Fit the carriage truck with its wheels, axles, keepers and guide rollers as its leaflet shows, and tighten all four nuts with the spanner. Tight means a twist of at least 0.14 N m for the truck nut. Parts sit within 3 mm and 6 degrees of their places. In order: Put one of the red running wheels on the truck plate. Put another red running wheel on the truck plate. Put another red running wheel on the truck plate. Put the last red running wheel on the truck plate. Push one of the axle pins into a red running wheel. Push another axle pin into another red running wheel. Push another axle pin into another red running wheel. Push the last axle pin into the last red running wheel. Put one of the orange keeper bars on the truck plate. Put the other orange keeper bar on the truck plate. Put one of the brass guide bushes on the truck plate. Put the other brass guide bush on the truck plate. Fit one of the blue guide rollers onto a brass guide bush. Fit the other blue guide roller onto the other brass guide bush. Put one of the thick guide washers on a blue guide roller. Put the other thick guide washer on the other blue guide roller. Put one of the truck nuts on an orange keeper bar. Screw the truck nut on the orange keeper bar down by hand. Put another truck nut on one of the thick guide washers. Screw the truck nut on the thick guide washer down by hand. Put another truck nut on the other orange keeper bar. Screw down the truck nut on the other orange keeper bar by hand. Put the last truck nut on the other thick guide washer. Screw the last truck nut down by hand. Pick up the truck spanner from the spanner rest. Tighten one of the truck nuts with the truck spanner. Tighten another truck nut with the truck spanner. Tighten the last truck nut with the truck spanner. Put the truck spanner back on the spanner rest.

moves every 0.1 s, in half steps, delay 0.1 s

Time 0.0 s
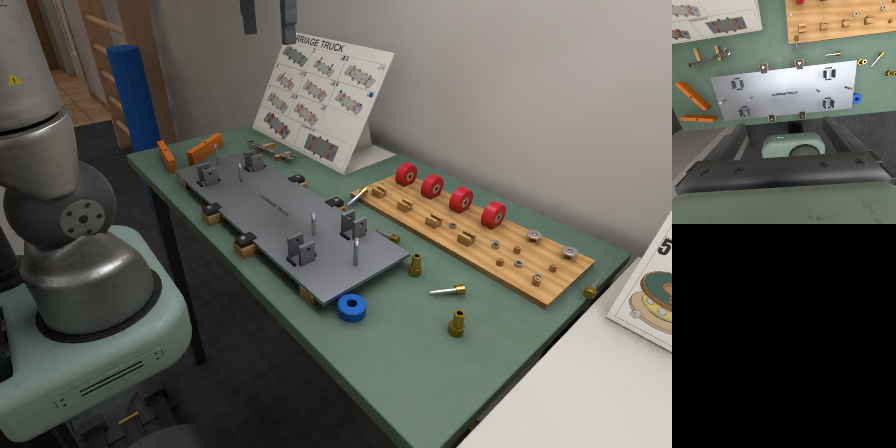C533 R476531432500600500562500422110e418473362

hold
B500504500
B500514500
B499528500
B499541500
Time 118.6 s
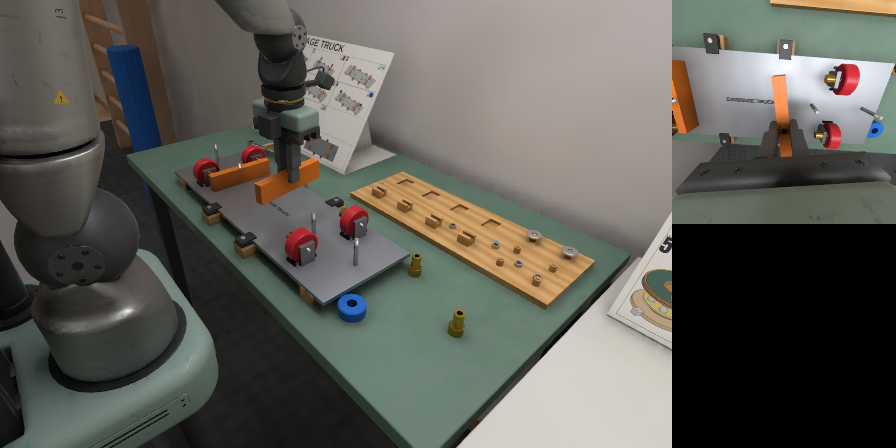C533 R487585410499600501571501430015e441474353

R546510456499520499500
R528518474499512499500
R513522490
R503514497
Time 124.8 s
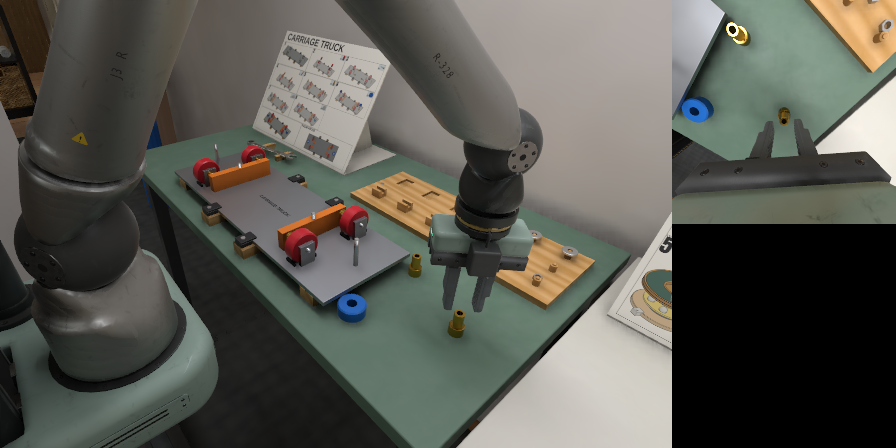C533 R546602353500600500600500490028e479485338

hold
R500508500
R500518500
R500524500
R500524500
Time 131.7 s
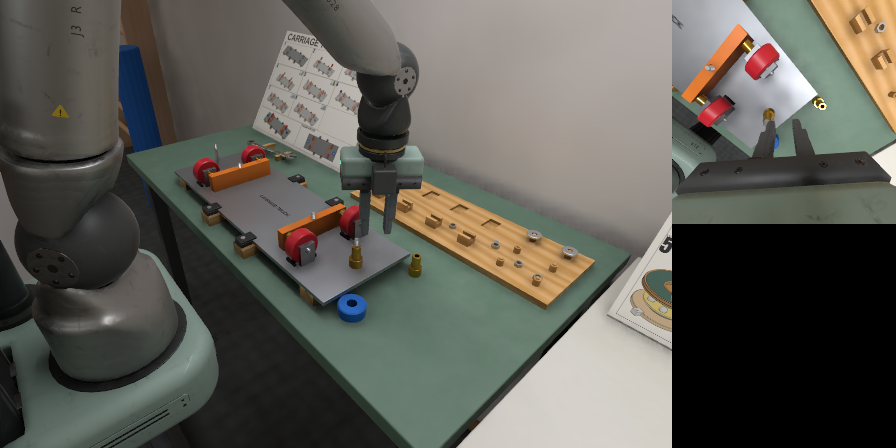C533 R522592383500600500599500511024e460477348

R558512506500464500500
R557514508500466500500e558524490
R547522507500470500500
R538530504500476500500
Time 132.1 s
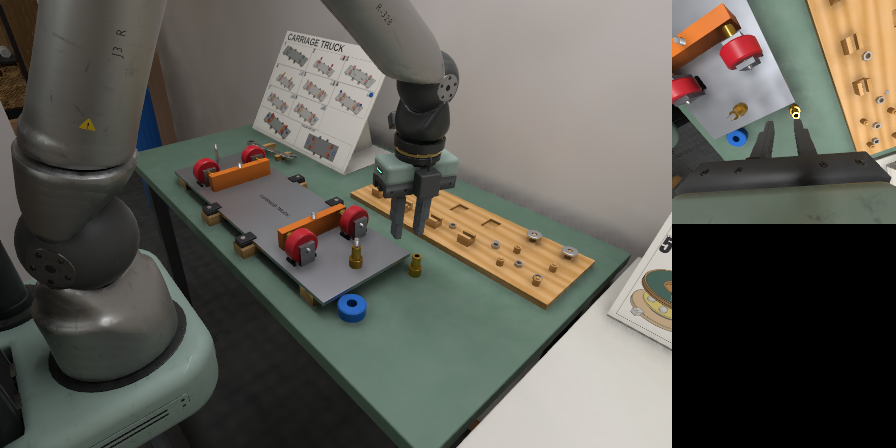C533 R534596385499600500593501536028e473482347

R521532504
R508532500500496497500
R503518500
R500506500
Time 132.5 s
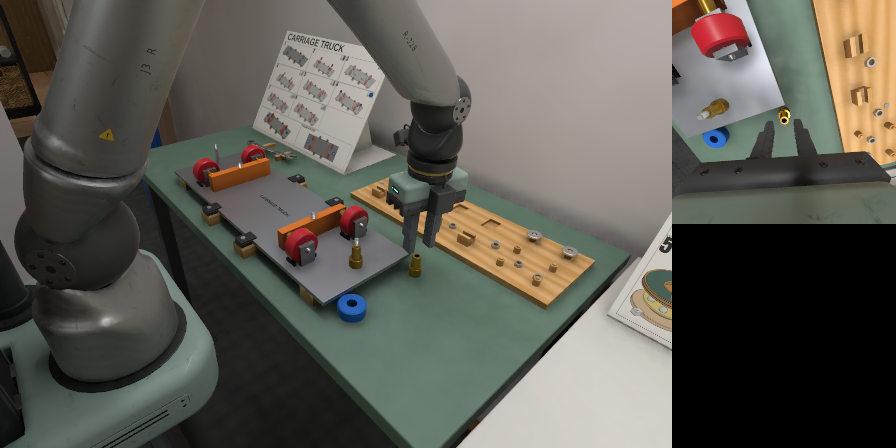C533 R537602385500600500591500542028e479485347

R499500499500502500500
hold
R500500500
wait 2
R500508500
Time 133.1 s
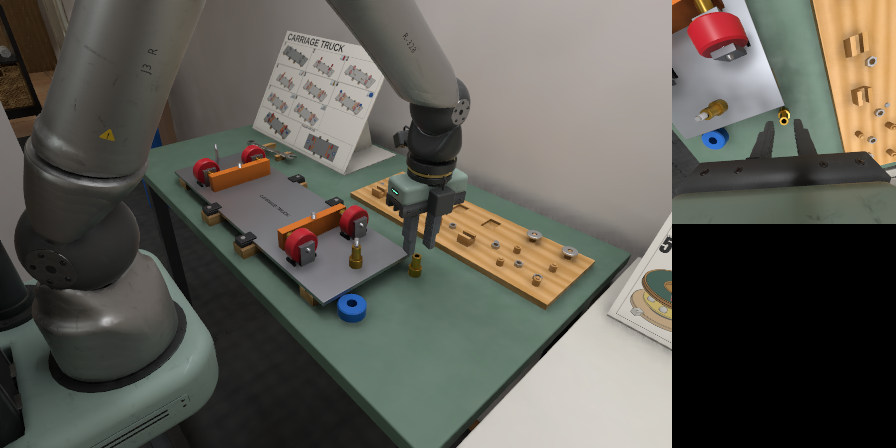C533 R537602385500600500591500542028e479485347

R500518500
R501524501
R501524501
R499522501
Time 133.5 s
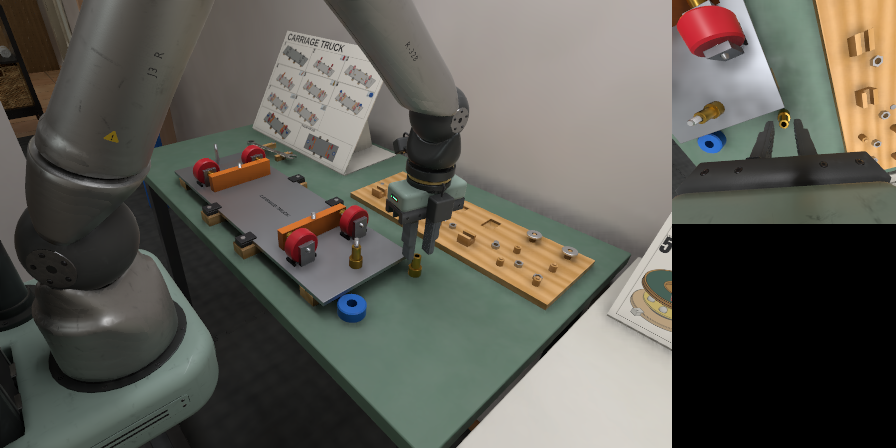C533 R537606385500600500591500542028e482487348

R499520501
R500512500
hold
hold
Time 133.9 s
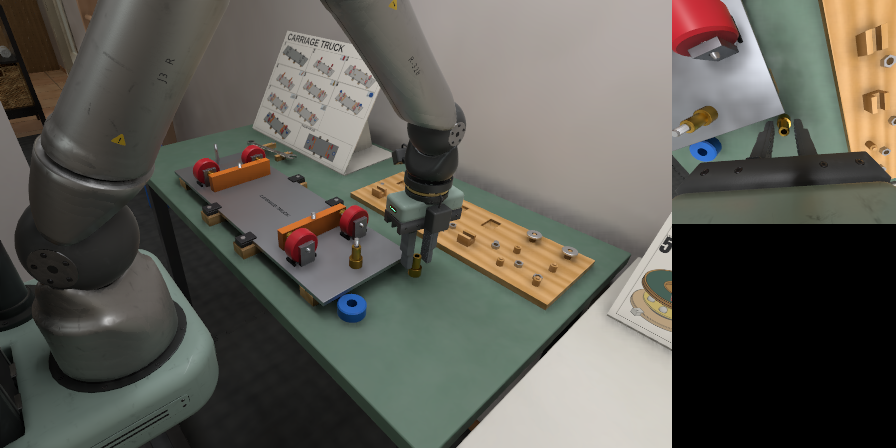C533 R537609385500600500591500542028e483488348

R500498500500500500480
hold
hold
hold
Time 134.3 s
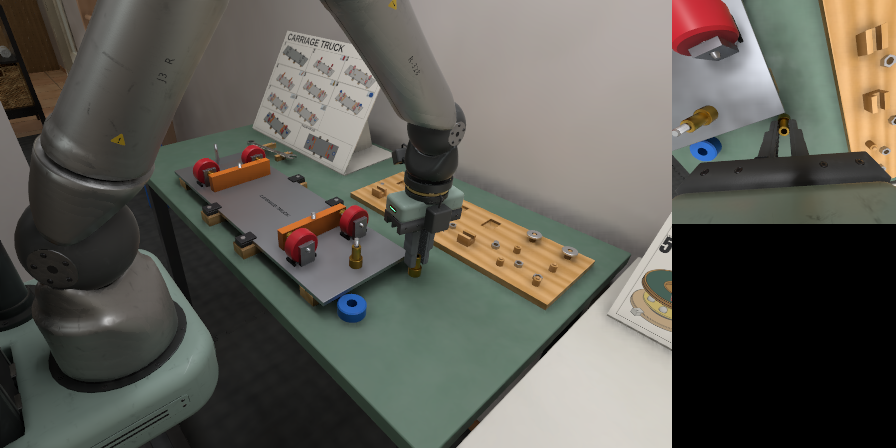C533 R537609385500600500591500542013e483488348

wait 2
R500484500
R500466500
R494452506
R485446516
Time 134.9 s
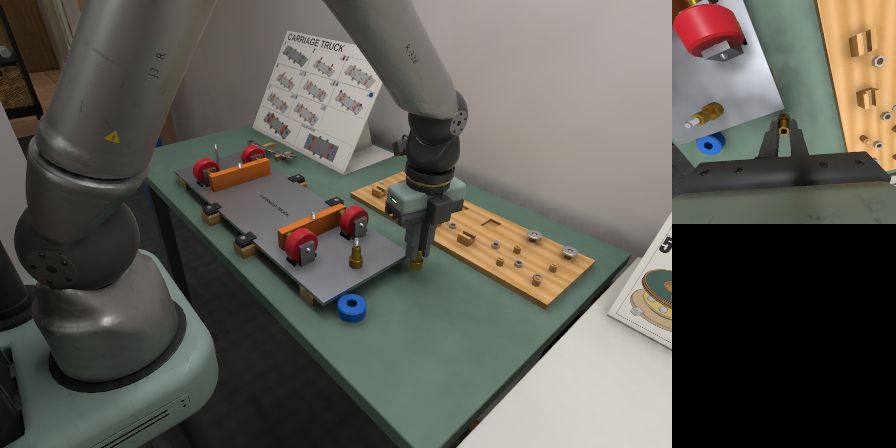C533 R537603386500600500591500542013e479485348

R464444531
R448448544
R441452551
R443458553
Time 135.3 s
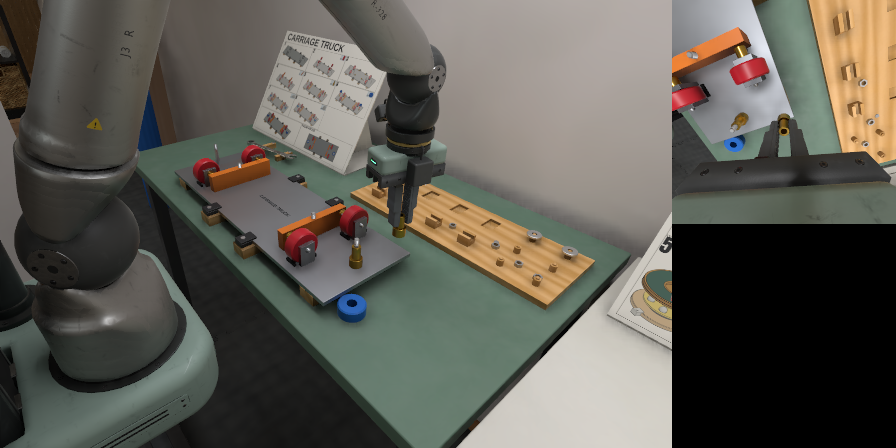C533 R526591395500600500591500542013e467480350

R451470544
R459480536
R452488543
R440494556
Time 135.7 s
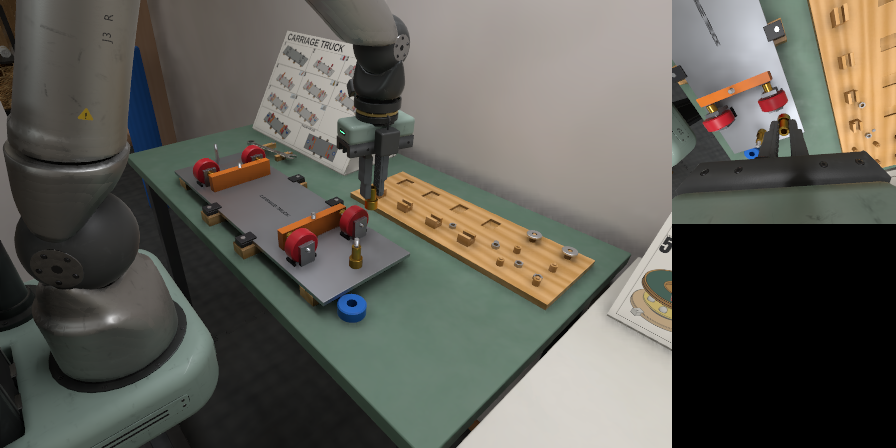C533 R515586404500600500591500542013e460478352

R429496564
R421496569
R422496571
R422496571
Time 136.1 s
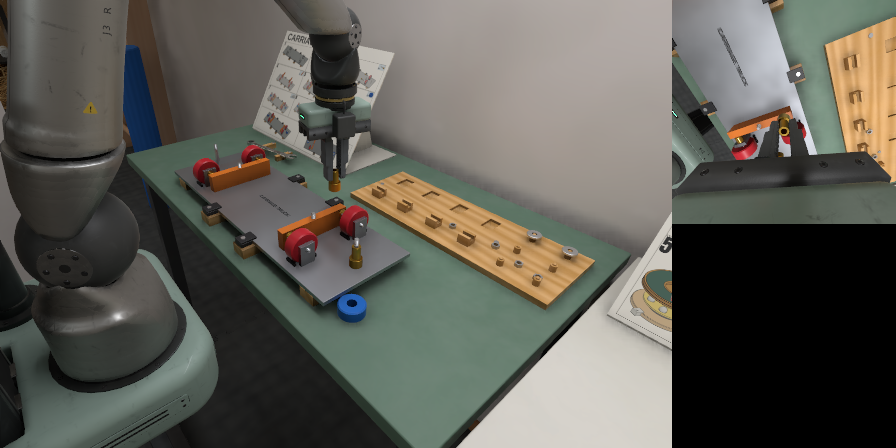C533 R498585419500600500591500542013e456477357

R421496569
R420498570
R423498570
R423496570
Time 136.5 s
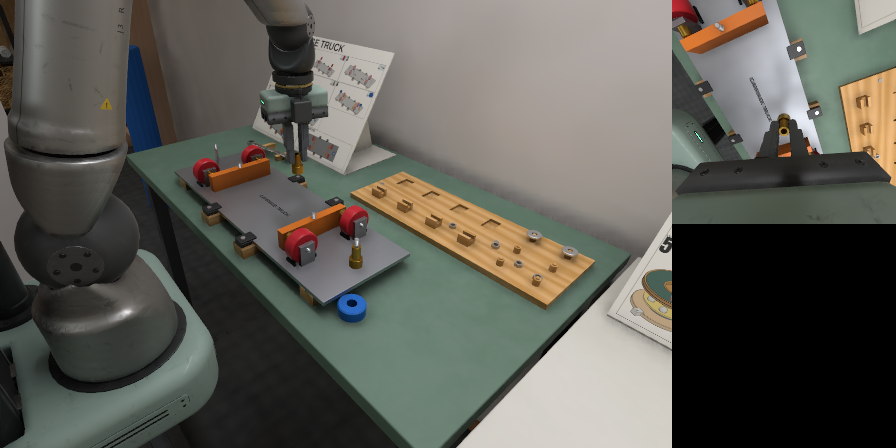C533 R481584435500600500591500542013e456478363

R420496570e514510534
R420496570
R423496570
R422496571
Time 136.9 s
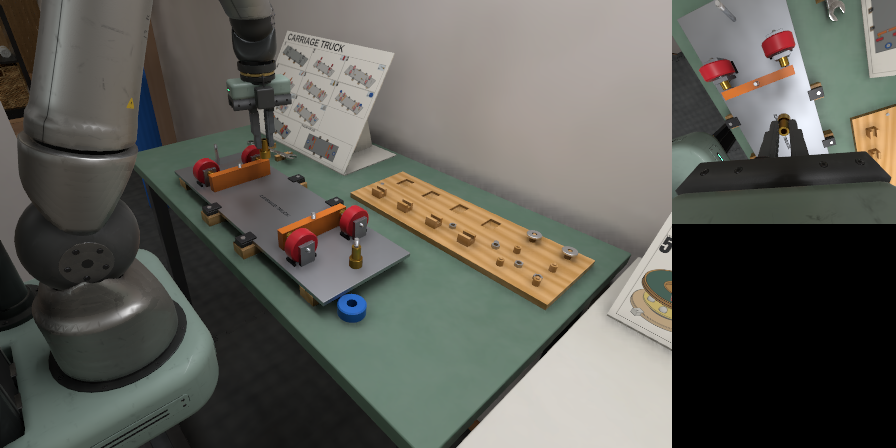C533 R463583451500600500591500541013e458481372

R422498571
R422498571
R421496569
R423496567
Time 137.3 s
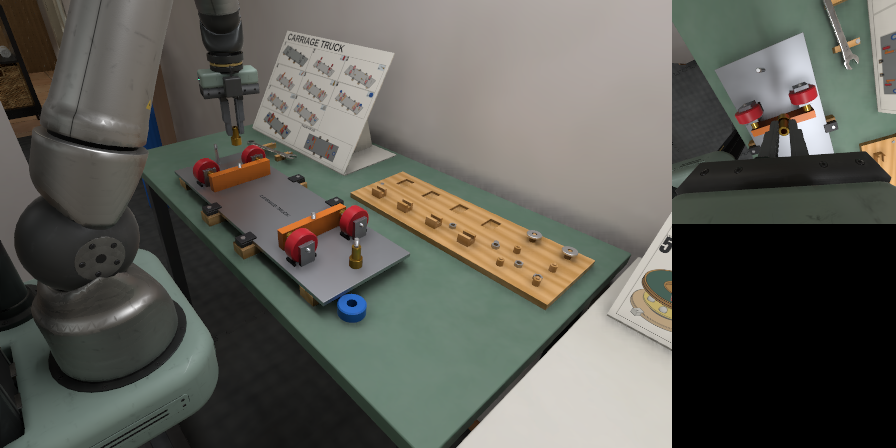C533 R445583466500600499591500542013e458486385

R436502557
R451508544
R472518526
R489522511
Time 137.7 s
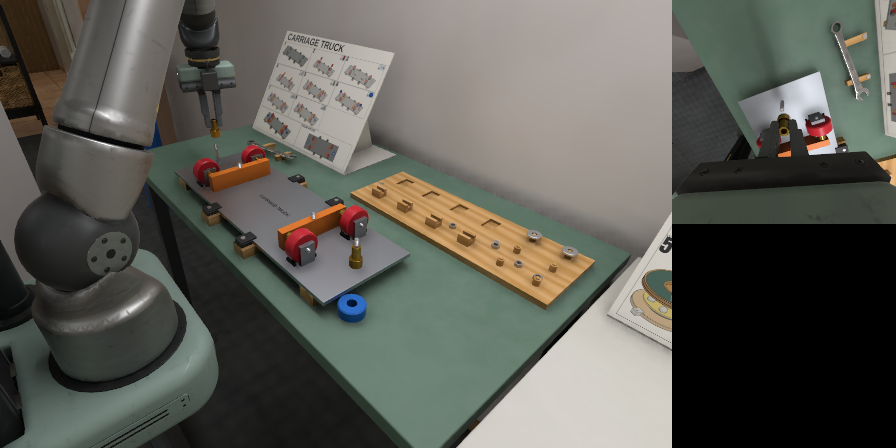C533 R434585476500600500591500542013e456491396

R497516503
hold
hold
hold
hold
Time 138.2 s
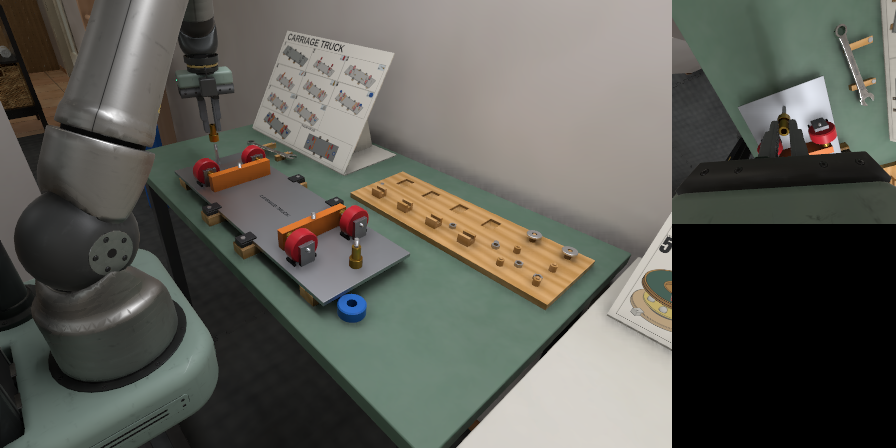C533 R433587477500600500591500542013e456492397

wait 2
R500504500
R500510500
R500516500
R500518500
R500512500
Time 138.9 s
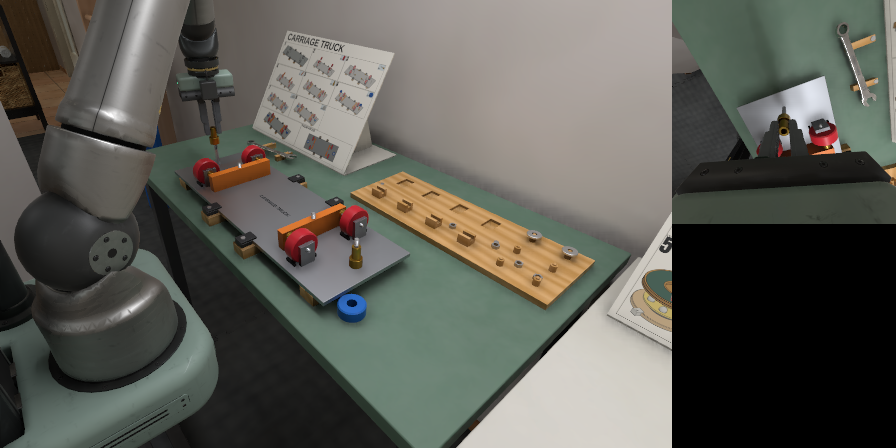C533 R433589477500600500591500542013e456493398

R500504500
hold
hold
R500512500
R500528500
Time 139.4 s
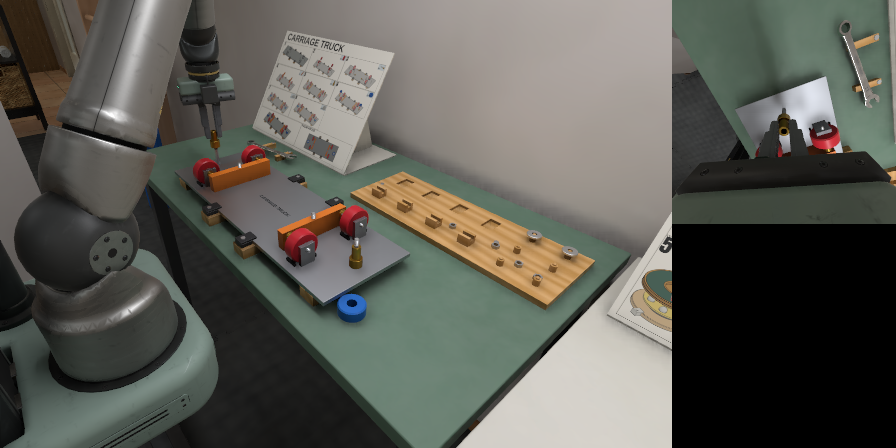C533 R433591477500600500591500542013e456493398

R500536500
R500538500
R500536500
R500532500
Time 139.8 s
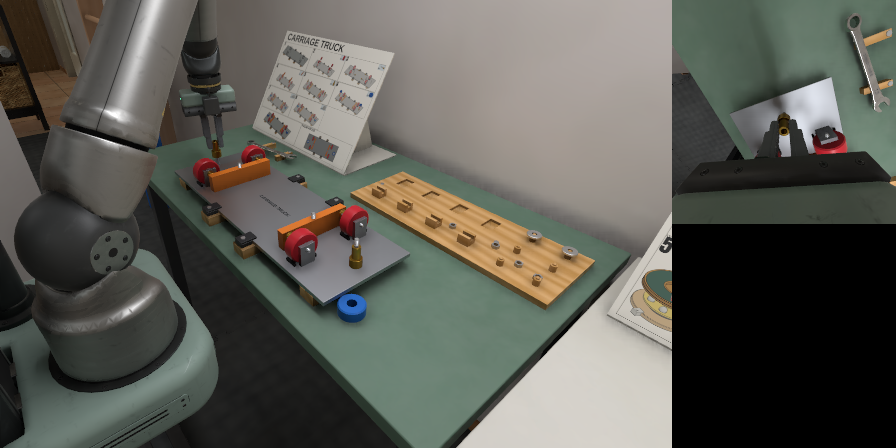C533 R433599477500600500591500542013e457496402

R500518500
hold
hold
R500500500500500500510
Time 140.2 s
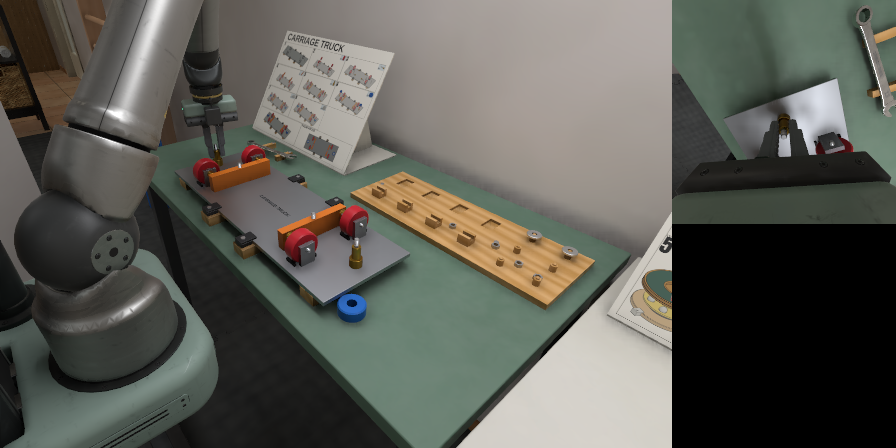C533 R434602477500600500591500542013e457497403

hold
hold
hold
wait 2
R500484500
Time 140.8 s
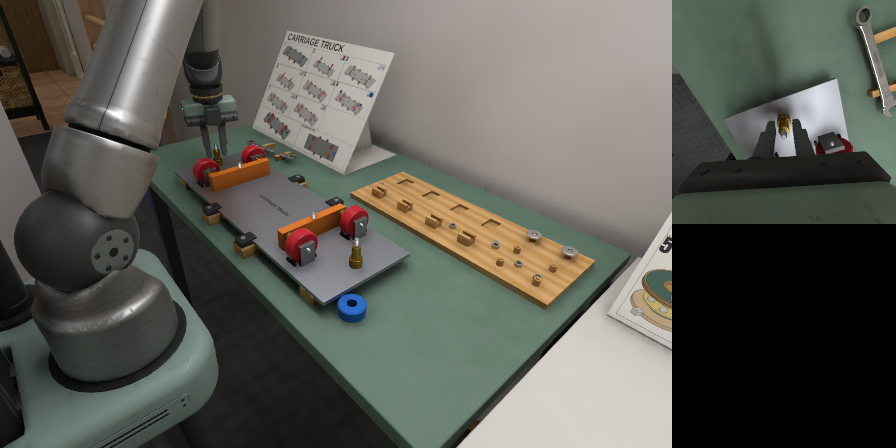C533 R434602477500600500591500542023e457497403

R500468500
R500456506500498500500
R504454516500496500500
R510468532500490500500
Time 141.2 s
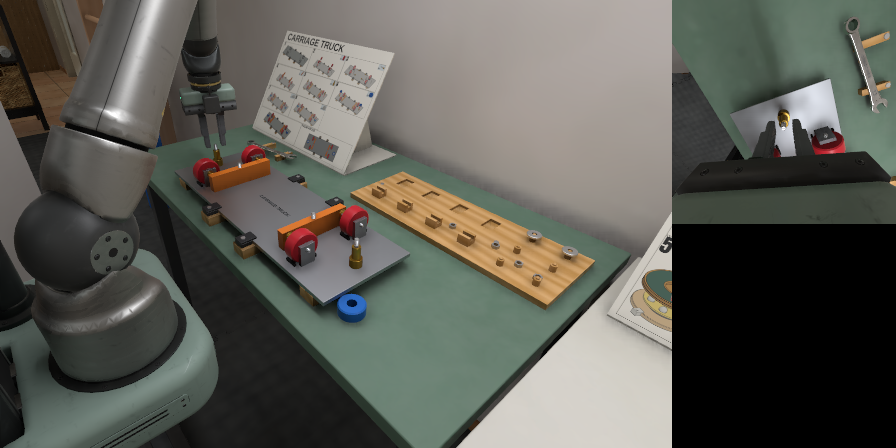C533 R434593478500600500590500543023e456495400

R516488552500484500500
R519506569500480500500
R521514576500476500510e519560558
R523518585500470500500
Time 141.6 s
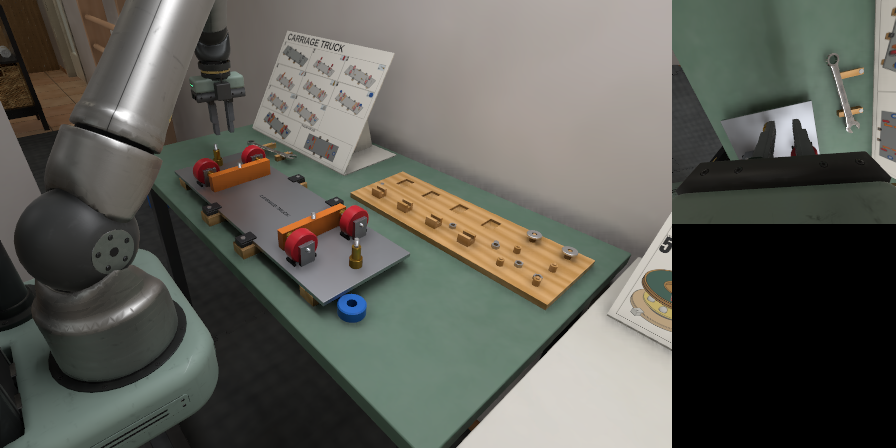C533 R438593492500600500583500556034e459504410

R528522592500468500500
R526524593501468499500
R523524587503470500500
R518528568503478500500
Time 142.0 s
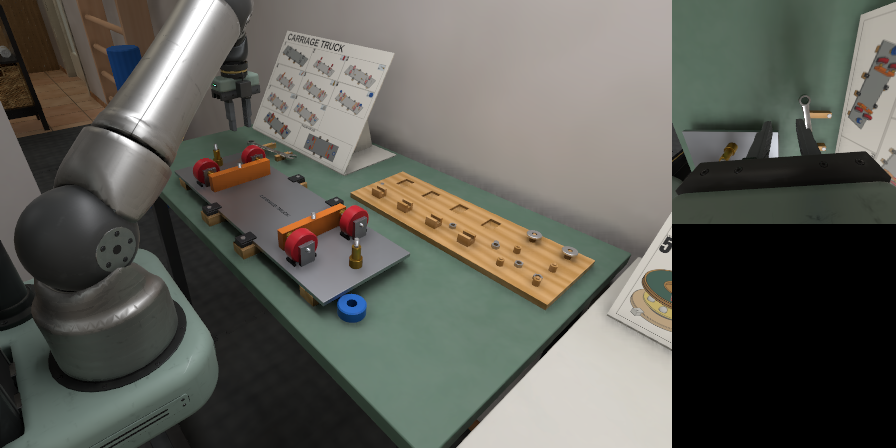C533 R443598512499600500567501575033e458523425

R512532545501486499500
R506532523501492499500
R503530508
R500518503
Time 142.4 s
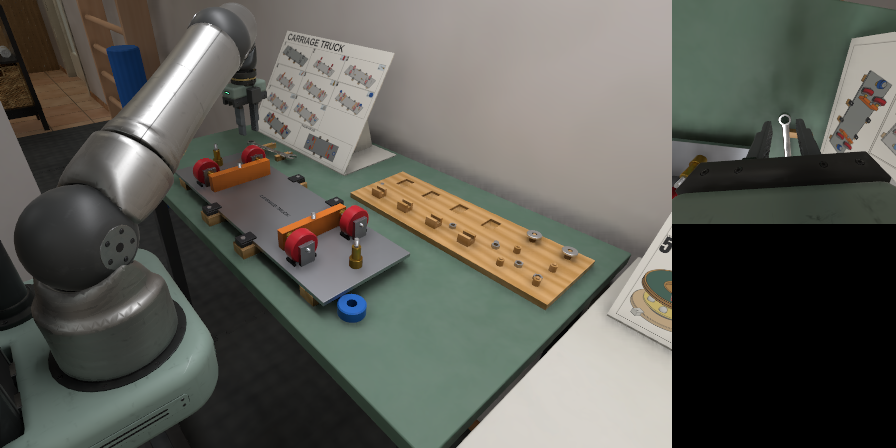C533 R445605519500600500561500579033e456533430

hold
hold
hold
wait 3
R500514500
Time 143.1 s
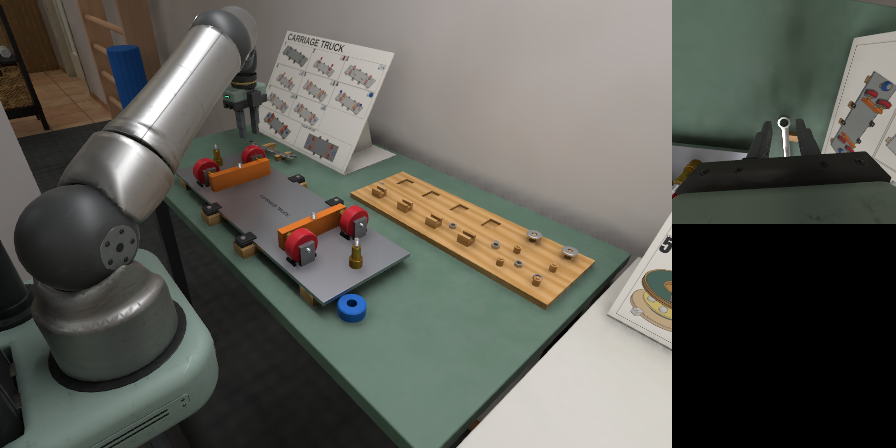C533 R445606519500600500561500579033e456533430

R500526500
R500530500
R499526499
R499516499
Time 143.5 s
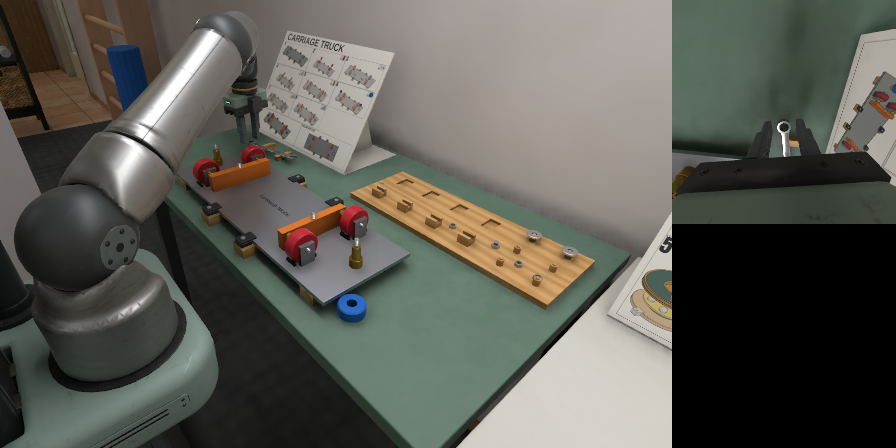C533 R445611519500600500561500579033e457535431

hold
hold
R501498501500500500477
hold
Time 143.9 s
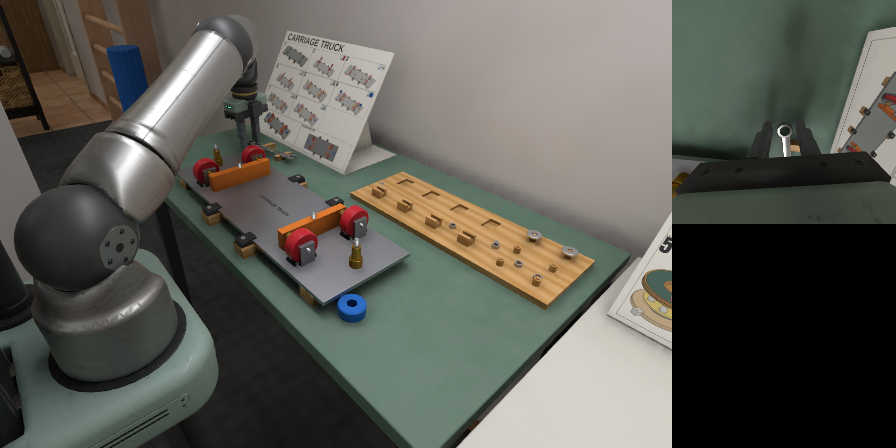C533 R445612519500600500561500579028e457535431

R500500500
hold
hold
R500500500500500500492
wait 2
R500490500
R500478500
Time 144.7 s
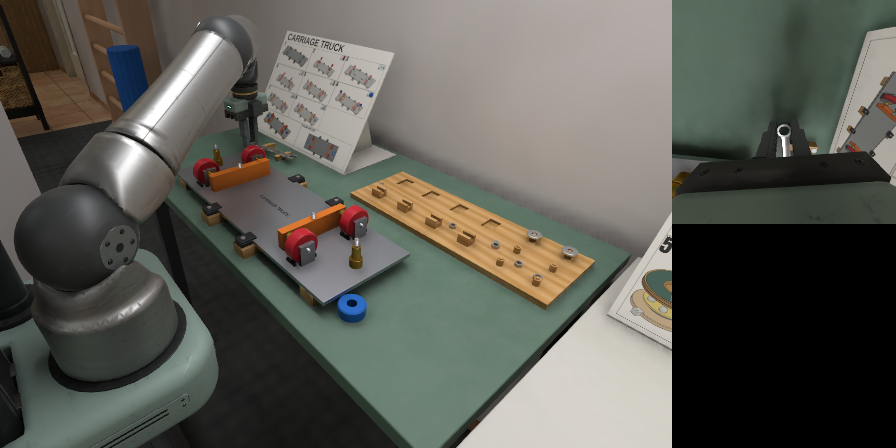C533 R445612519500600500561500579018e457535431

R504470496
R511470491500502500500
R528478477500514503500
R548484463503528506500
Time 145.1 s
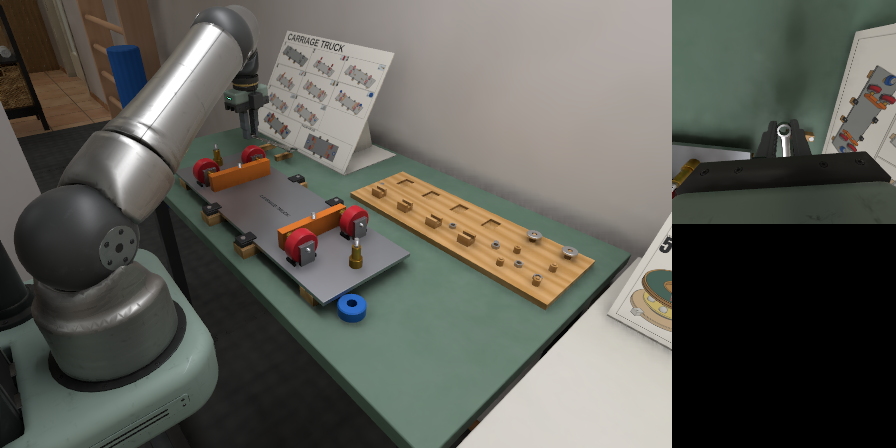C533 R448606516499600501565500576018e459530428

R563486453506536506500
R569486447504538504500e556448443
R569488447504536504500
R570488448504536504500
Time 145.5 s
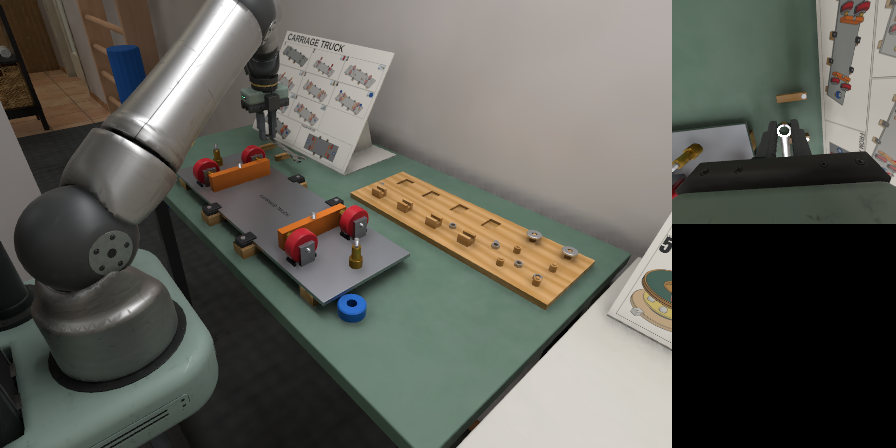C533 R463603505496600506584500555018e471518415

R569486447506538503500
R569488447506538503500
R570488448506536503500
R570488448506536503500
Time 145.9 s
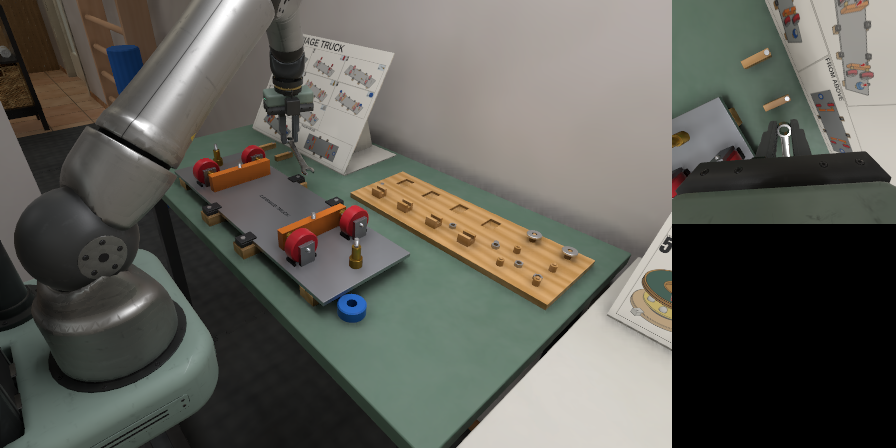C533 R479600494496599512596500528018e477508403

R570486448507536501500
R570486448506536500500
R572488447506536500500
R573488448506536500500
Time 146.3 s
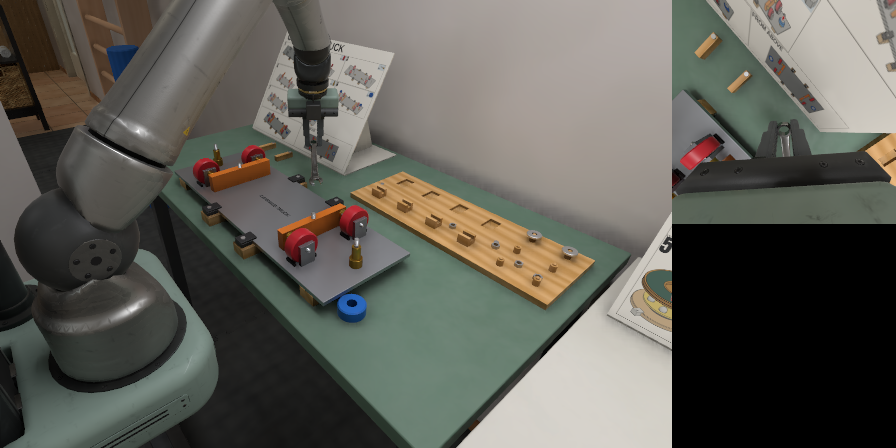C533 R494598482500598518600500501018e480500391

R572486447507538499500
R572488447507538499500
R572488447507536499500
R573488448506536497500
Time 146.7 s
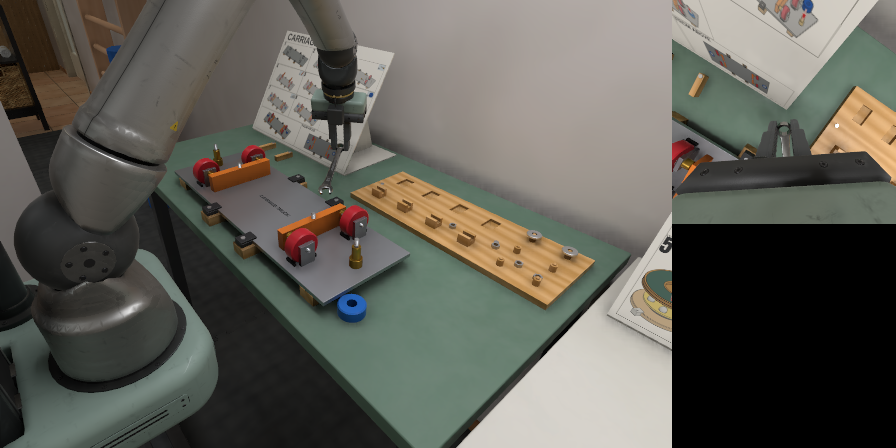C533 R511595470506597523596500472018e479494382

R572488447506538497500
R573488446506538497500e501486467
R573488446506536497500
R572488447506536494500
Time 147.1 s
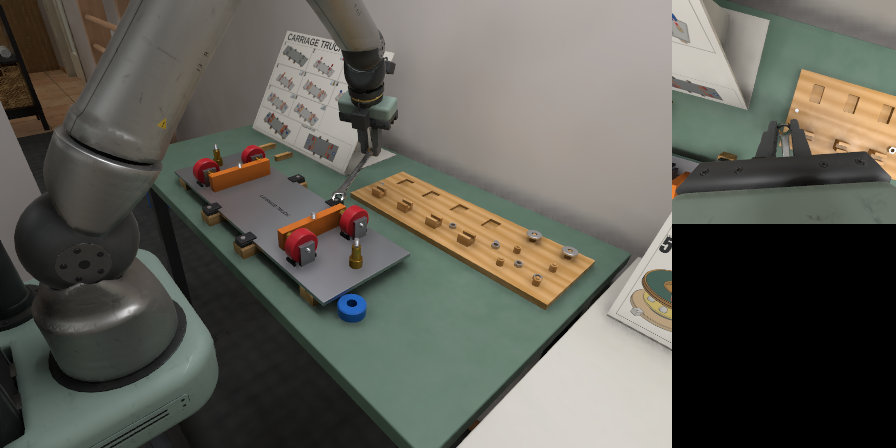C533 R527592458516596525584501445018e479491376

R566490450506534494500
R559494454504532496500
R542508468501522499500
R524522484501510499500
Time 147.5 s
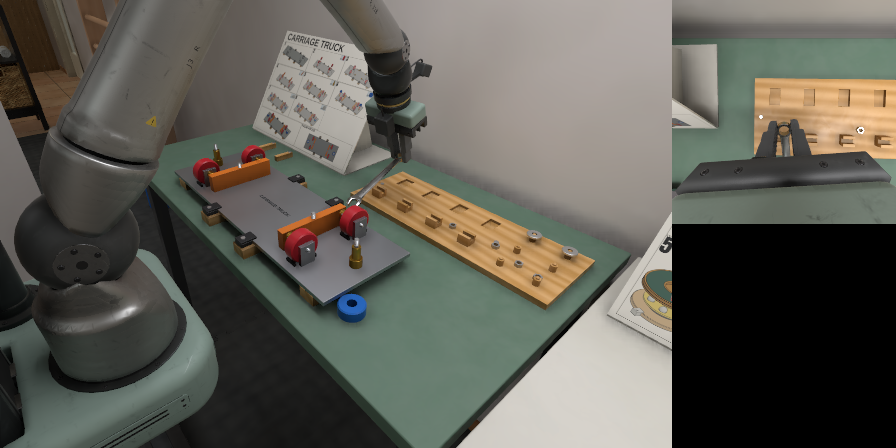C533 R540592449524594523569500428018e479490373

R511532491
R503534497499502499500
R500532500
R499528501500500500500
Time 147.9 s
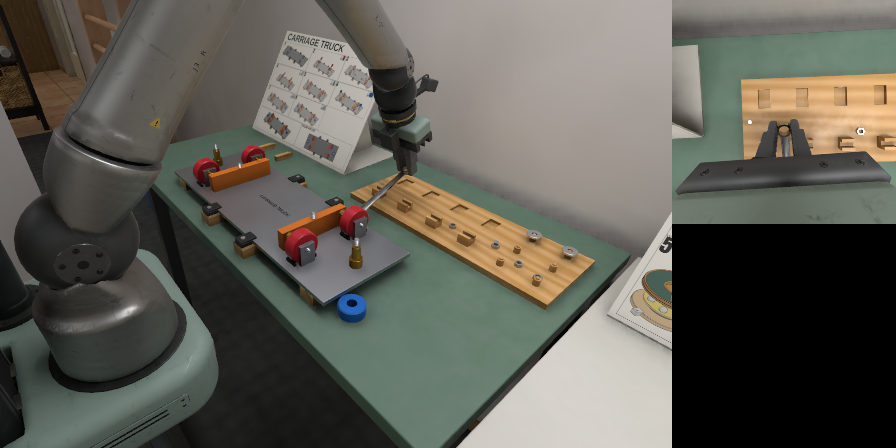C533 R541599448525594523568500426018e481492376

R499516499
hold
hold
R500500500
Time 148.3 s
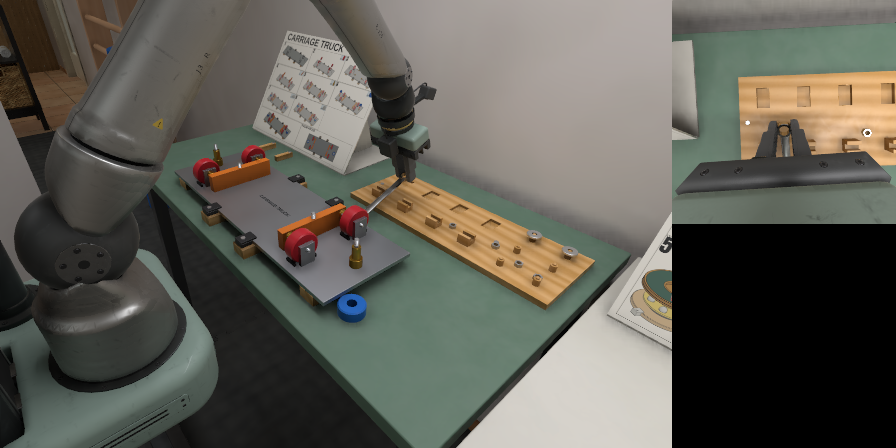C533 R541601448525594523568500426018e481493376

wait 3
R490500490
R477500480
R471502475497500503500
R471510475494500509500
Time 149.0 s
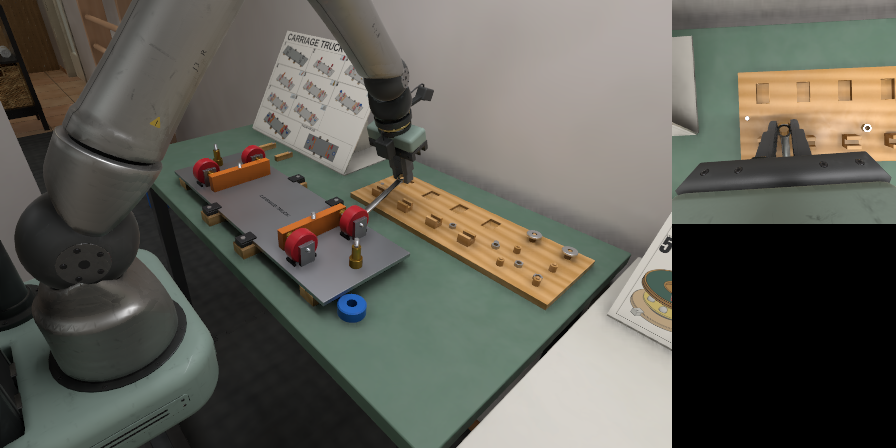C533 R538601445525594523568500426018e479491375

R473524476489500514500
R473536476483500520500
R471534475483500517500
R469524472487500513500
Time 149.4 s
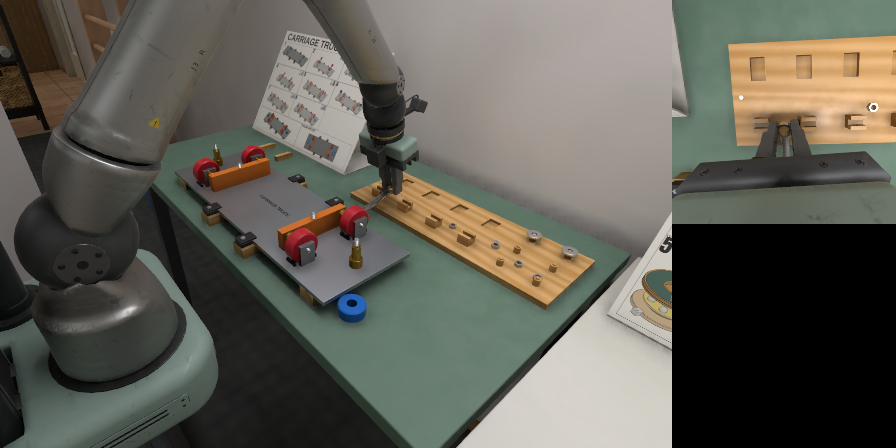C533 R532607440514598514568500426018e482493375

R469516475490498510500
R473512482493494507500
R472506495496482504500
R469502509499468501500
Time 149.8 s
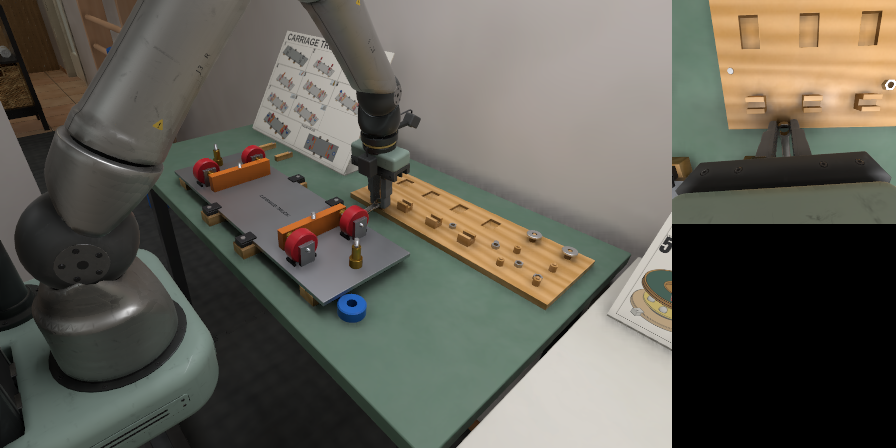C533 R525611435508599508571500429018e481492375

R468504513499464501500
R468502510499464501500
R468502510499462501500
R469502509499464501500
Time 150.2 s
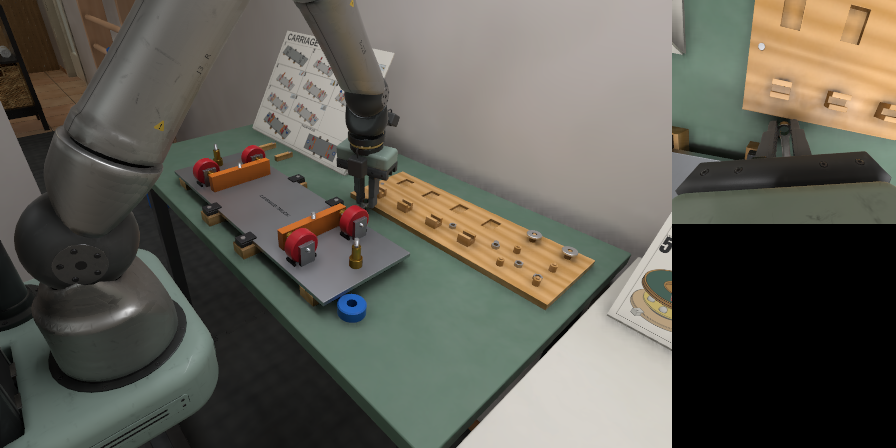C533 R518611437505600509587500451018e482492374

R480500506499468501500
R493498504500472500500
R497498506500472500500
R496500504500474500500e515506487
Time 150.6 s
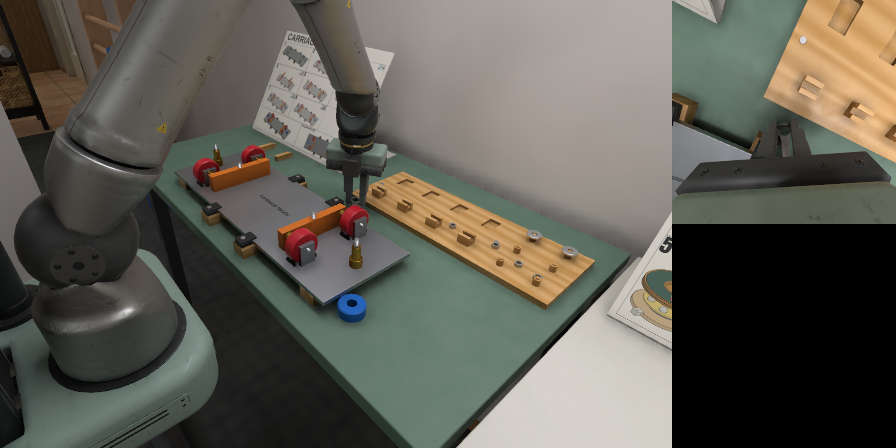C533 R514611439502600509596500474018e483493373

R494498503501476501500
R494498503501478501500
R496496504503476500500
R499496504503474500500
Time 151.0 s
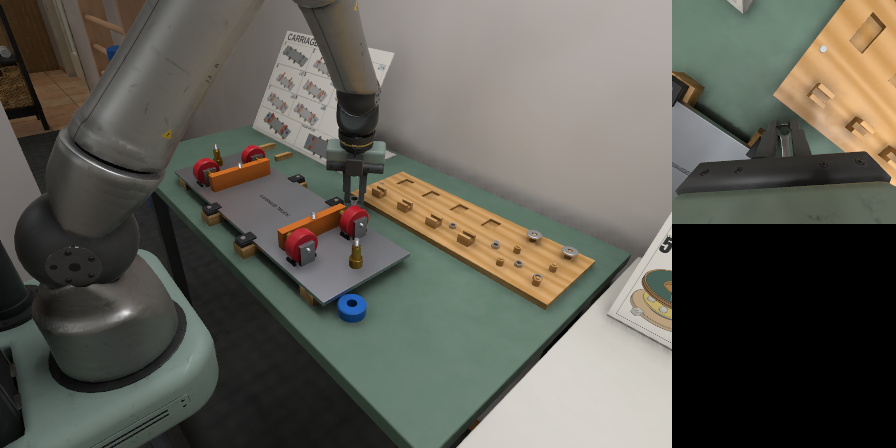C533 R513611440500599510600501492018e486494370

R496496504503476500500
R494496503503476500500
R496492501506476500500
R501486501508478500500
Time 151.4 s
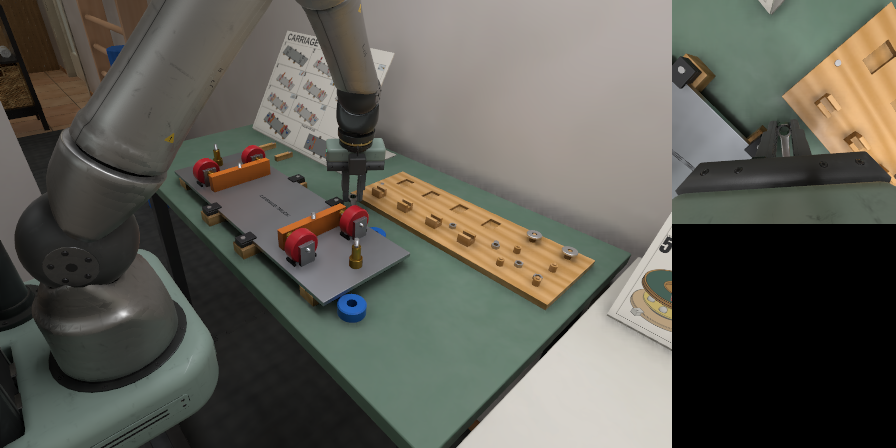C533 R512610440498599513599501512018e488494367

R507478504514484503500
R513470507518492504500
R514468503523498505500
R508470500523496505500
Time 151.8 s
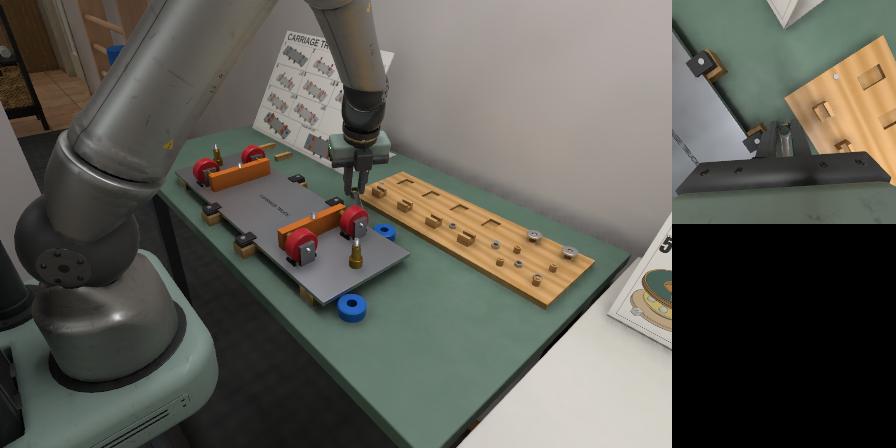C533 R514605441494597524598500522018e490494358

R497480494516486504500
R487492493504476501500
R480504495496478499500
R477510497493484499500
